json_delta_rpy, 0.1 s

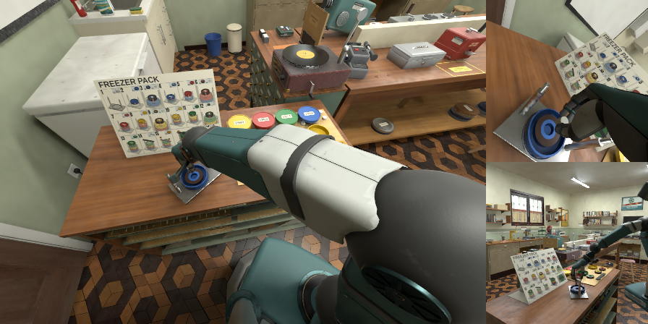R 184 529 920, 0 0 -100, 26 97 0, 14, tips 15 32 124, 21 61 125, 3 61 125. Base. Head 30 56. Camera 2 208 1421, 49 28 -83, 49 -87 0

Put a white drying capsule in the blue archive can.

{"arm": {"position": {"x": -0.3, "y": 0.0, "z": -12.1}, "grip": 0.00}}
